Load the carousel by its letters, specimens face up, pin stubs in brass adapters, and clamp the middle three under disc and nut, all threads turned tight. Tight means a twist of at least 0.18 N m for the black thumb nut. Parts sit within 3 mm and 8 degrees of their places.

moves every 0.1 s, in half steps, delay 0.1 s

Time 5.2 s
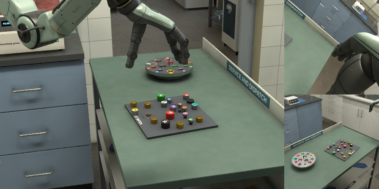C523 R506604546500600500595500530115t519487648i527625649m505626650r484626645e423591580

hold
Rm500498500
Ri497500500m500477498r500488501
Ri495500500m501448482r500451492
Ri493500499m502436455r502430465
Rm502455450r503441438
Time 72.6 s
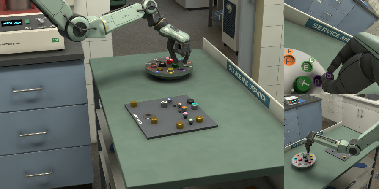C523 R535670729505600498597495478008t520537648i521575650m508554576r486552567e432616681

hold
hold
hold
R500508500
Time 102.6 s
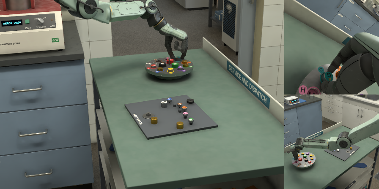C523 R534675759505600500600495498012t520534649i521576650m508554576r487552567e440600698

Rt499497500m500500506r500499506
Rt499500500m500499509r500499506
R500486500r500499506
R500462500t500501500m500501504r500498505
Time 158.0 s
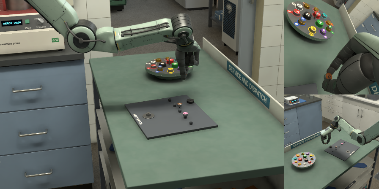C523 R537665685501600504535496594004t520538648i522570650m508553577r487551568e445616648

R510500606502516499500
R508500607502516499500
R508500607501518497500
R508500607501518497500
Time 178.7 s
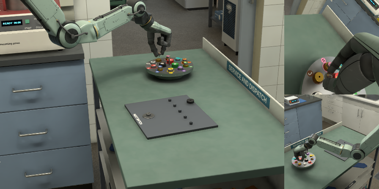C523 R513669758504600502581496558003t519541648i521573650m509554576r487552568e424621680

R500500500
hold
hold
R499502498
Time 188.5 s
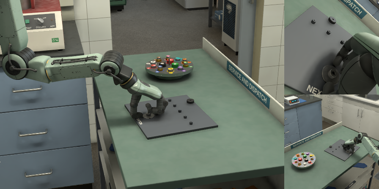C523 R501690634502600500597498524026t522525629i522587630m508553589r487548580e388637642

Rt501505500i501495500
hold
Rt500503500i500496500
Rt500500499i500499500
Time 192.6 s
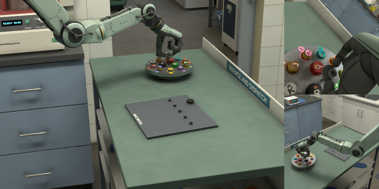C523 R524669743502600501586498550021t522528629i523584631m508554576r487552568e428621675

R503508498
R503510498
R502512499
R499512498
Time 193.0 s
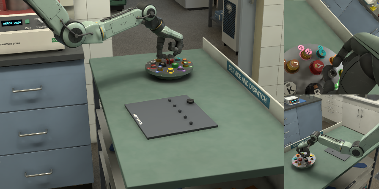C523 R525671743502600501586498550021t522528629i523583631m508554576r487552568e429620675

R499512498
R501496502
hold
hold
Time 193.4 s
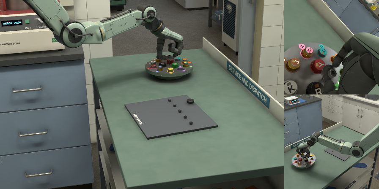C523 R525672743502600501586498550021t522528629i523583631m508554576r487552568e429620675

hold
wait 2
R499500498
R497502499
R497502499
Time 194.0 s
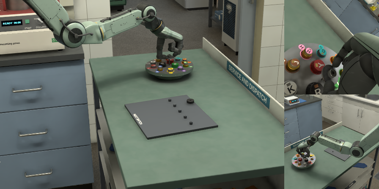C523 R524672743502600501586498550021t522528629i523583631m508554576r487552568e428621675

hold
R499500498
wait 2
R500500500
R500504500
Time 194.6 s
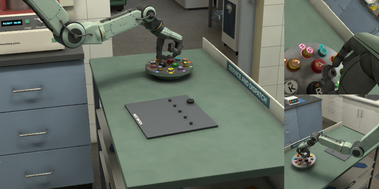C523 R524672743502600501586498550021t522528629i523583631m508554576r487552568e428621675

R500508500
R500510500
R500510500
R499512498
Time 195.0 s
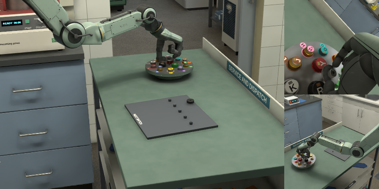C523 R524674743502600501586498550021t522528629i523583631m508554576r487552568e428621675

R499512498
R500510500i502492496
R500498500
hold
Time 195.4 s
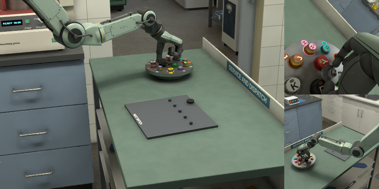C523 R524676743502600501586498550021t522528629i523583631m508554576r487552568e428621675

hold
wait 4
R500504500
R500508500
R500508500
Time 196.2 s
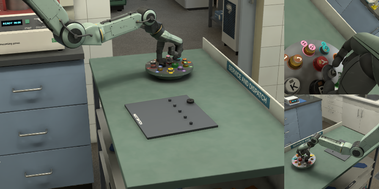C523 R524676743502600501586498550021t522528629i523583630m508554576r487552568e428621675

hold
R500500500
R500500500
hold
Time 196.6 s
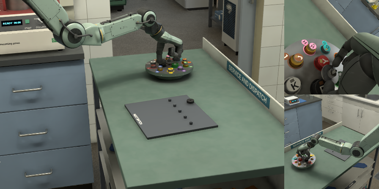C523 R524677743502600501586498550021t522528629i523583630m508554576r487552568e428621675

hold
hold
hold
Rt500506498i500493497
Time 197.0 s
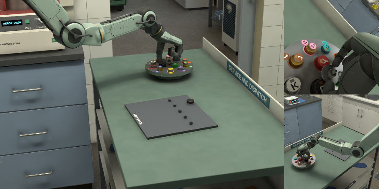C523 R524677743502600501586498550021t522528629i523583630m508554576r487552568e428621675

Rt500503499i500497499
Rt500499500i501500500
Ri501501500
Ri500501500
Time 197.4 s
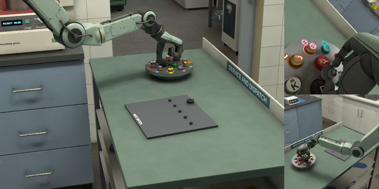C523 R524677743502600501586498550022t522528629i523583631m508554576r487552568e428621675

Rt500498500i499502500
Rt500497500i499503500
Rt500494501i500504500
Rt500495500
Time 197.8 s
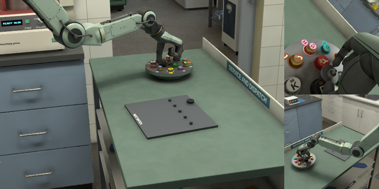C523 R524677743502600501586498550025t522525629i523586630m508554576r487552568e428621675

Rt500496500i500502500
R499500498
R499484498t499500500
R500462500t500501500
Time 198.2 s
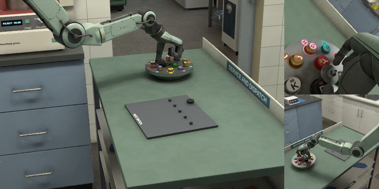C523 R524676743502600501586498550031t522521629i523589630m508554576r487552568e428621675

R502440489t500502500m500499506r500498505
R506428472m500498509r500497508
R510438446500504500500i499500500m500498509r500497508
R516462418499508503500m500500507r500499506
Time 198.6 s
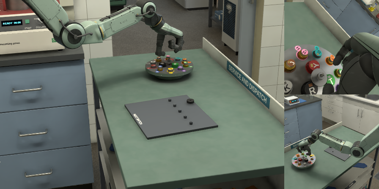C523 R525665740502600501586497550029t521523629i523589630m508552582r487550572e428621674

R519482401499510503500t500501500r500500504
R520488396500510500500m500501503r500500503
R520494399500510500500
R518498400498510501500
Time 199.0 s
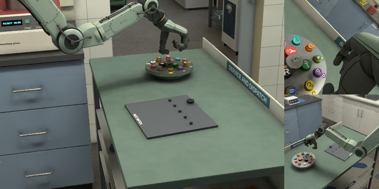C523 R529659717502600502590497543028t521524629i522589630m508552589r487549579e427625663

R518498400498510501500
R518500400499512498500
R520504399499512498500
R521508400498510501500
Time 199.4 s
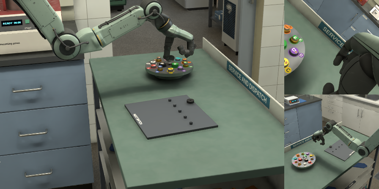C523 R534658695503600502593497536028t521524629i522589630m508553589r487549580e426627655

R519514401498510501500
R519522401500512500500
R518534407500512500500
R516546415497510499500
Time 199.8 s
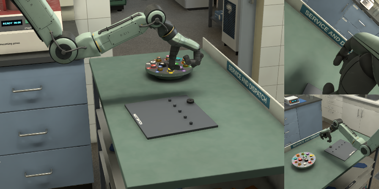C523 R538662672502600502596497528028t521524629i522589630m508553589r487549580e426627648

R510566436497510499500
R506584462499510498500
R503580483499508498500
R501564497
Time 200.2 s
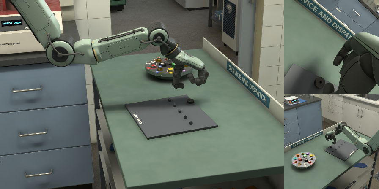C523 R540678660502600501598498521028t521524629i522589630m508553589r487549580e425628645

R498538501
R498514501
hold
hold
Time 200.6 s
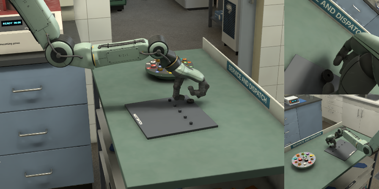C523 R540685660503600500598497520028t521524629i522589630m508553590r487549580e424628645

R499510503t501503500i500497500
R501518502t500501500i500499500
R501520502t501504499i501496499m500500498r500500498
R501514502t500502500i500498500m499500500r500499500
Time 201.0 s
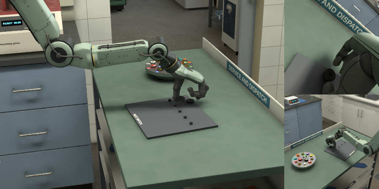C523 R540687660503600500598497520025t522525629i522587630m508553590r487549580e424628645

R500512500t500502500i500498500r500499500
R500508500t500504499i500496499m500500498r500500498
Rt500499500i500499500m500500501r500501501
Rt500499500i500501500
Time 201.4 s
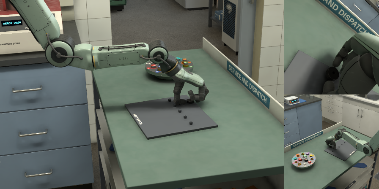C523 R541690660503600500598497520019t522529628i523583630m508553588r487548578e425628645

Rt500499501r500500502
hold
Rt500501500i500498500
Rt500504500i500495501
Rt500505500
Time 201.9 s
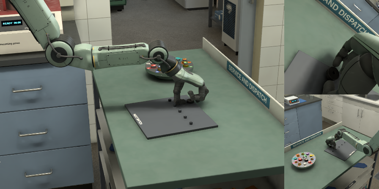C523 R541690660503600500598497520021t522528629i523584630m507552590r487548580e425628645

Ri500495500
Ri501494500
Rt500502500i500499500
Rt500502500
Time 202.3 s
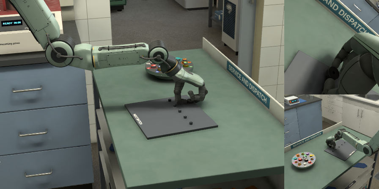C523 R541690660503600500598497520013t522533629i523578631m508552590r487548580e425628645

Rt500500499i500498499m500500499r500500499
Rt501502498i501494497m500500496r500500497
Rt501504498i502491497r500500496
Rt501505498i501494498m500500496
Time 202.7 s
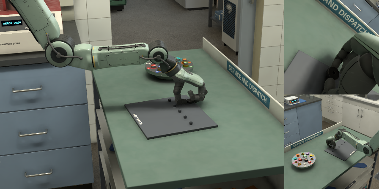C523 R540690660503600500598497520013t522533628i523577630m508552588r487548579e424628645

Rt500507498i501493498m501500496r500500496
R500498500
R500494500m500500496r500500497
R500484500i501492497m500500496r500501497
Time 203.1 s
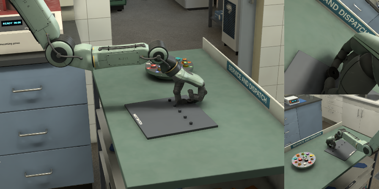C523 R540690660503600500598497520011t522535628i524576630m508553583r487548574e424628645

R501462504
R499442513m500500497r500501497
R493428536m500501497r500501497
R488426558
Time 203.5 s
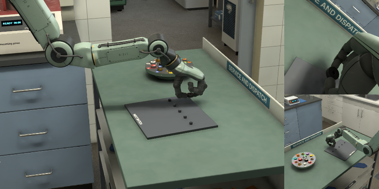C523 R540680662503600500598497520011t522535629i523576631m508553578r487550570e424628647

R485438579500494500500
R483456595501488502500m500501499r500502499
R481472603501486502500
R481482603500486500500
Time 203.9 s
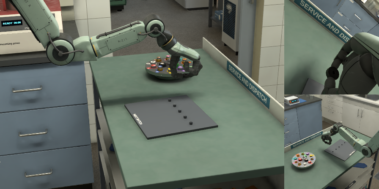C523 R536667681503600501597497525011t522535629i523576631m508554576r487551568e424628653

R480490604500486500500
R480494604501486502500
R480498604501484502500
R481500606502484499500
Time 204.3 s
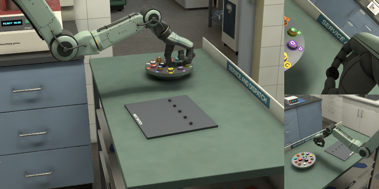C523 R532665704502600500593498536011t522535629i523576631m508554576r487552568e425626661

R479502607502486499500
R478502605503486501500
R480502604503486501500
R481504599502488499500
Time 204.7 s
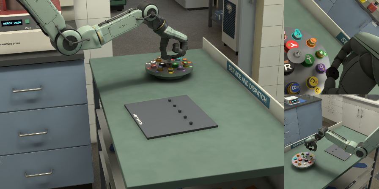C523 R527666728502600501589497546011t522535629i523576631m508554576r487552568e427623670

R486510576500492500500
R490514550
R495510522
R499502506
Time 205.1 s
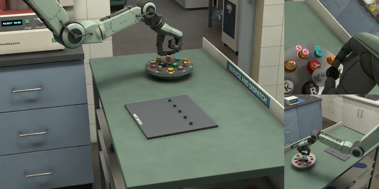C523 R524668743502600501586498550011t522535629i523576631m508554576r487552568e428621675

R501500497502500499500
hold
hold
R503504501
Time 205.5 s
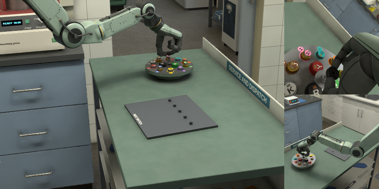C523 R524669743503600502586497550011t522535629i523576631m508554576r487552568e428621675

R503508501
R502510499
R499512498
R499512498
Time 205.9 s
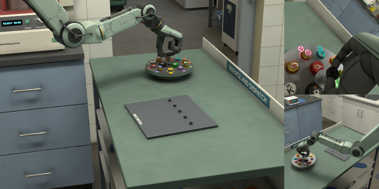C523 R525670743503600502586497550011t522535629i523576631m508554576r487552568e428621675

R500510500
R500510500
R500510500
hold
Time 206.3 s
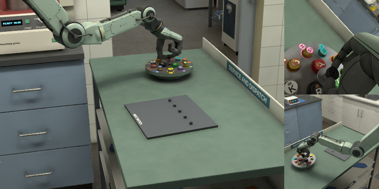C523 R524673743503600502586497550011t523535629i523576631m508554576r487552568e428621675

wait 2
Rt500504498i501495498
Rt500501500i500499500
Rt500499500i500501500
hold
Rt500499500
Rt500498500i500501500
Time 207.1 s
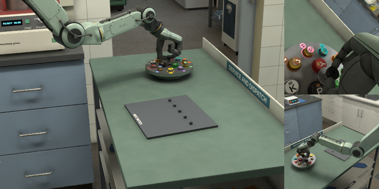C523 R524673743503600502586497550013t523534628i523578631m508554576r487552568e428621675

Rt500495501i500504500
Rt500492501i499509500m500499505r500498504
Rt500495500m500498509r500497507
Ri499503500m500498509r500497508
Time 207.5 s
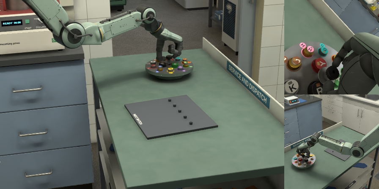C523 R524673743503600502586497550024t523526629i523586631m508553581r487550571e428621675

R500496500t500501500m500500507r500499506
R500484500m500500505r500499505
R499476498
R493476493r500500502
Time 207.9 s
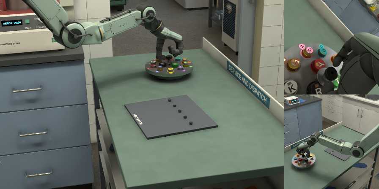C523 R524671743503600502586497550022t523527629i522585631m508552589r487548579e428621675

R488486486
R490500488
R495510492
R498512497
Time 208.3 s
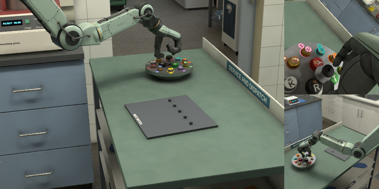C523 R522670740503600502586497550022t523527629i522585631m508552589r487548580e426623673

R501510497
R502508492
R499508484
R495508482
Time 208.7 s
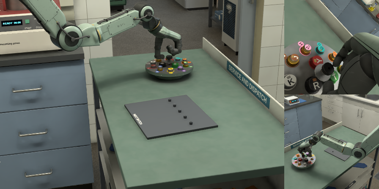C523 R523670739503600502586496550022t523527629i522585630m508552589r487548580e426623672

R490508485
R485508488
R483508492
R482508498
